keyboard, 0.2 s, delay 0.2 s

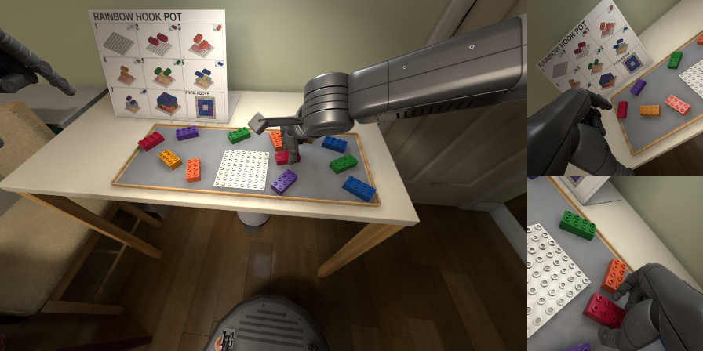R 57 345 337, 0 100 0, -18 0 98, 25, tips 15 19 124, 15 75 125, 6 44 74, -10 40 66, -21 39 60. L -310 131 216, 0 100 0, -10 0 -99, 72, tips 15 12 123, 15 -105 124, 6 -44 74, -10 -41 66, -21 -39 59. Base. Head 6 39. Camera 1200, -2 80 61, 100 2 0

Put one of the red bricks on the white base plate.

R> x1
